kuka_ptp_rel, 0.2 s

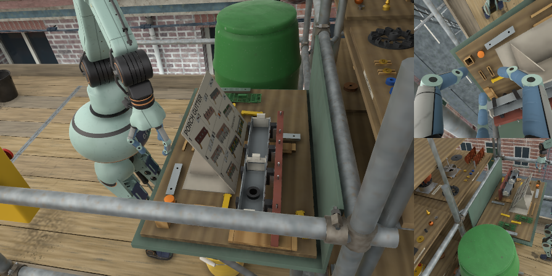R joints 49 13 110 5 55 -80, 290 -323 286, 0 0 -100, 88 48 0, 62, tips 0 -39 147, 34 19 146, -33 19 146. Torso joints 310. Base. Camera 622 -947 879, -21 73 -65, 98 18 -11

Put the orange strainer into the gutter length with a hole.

PTP_REL {A1 0.11, A2 3.02, A3 2.98, A4 0.81, A5 -5.76, A6 -1.50}
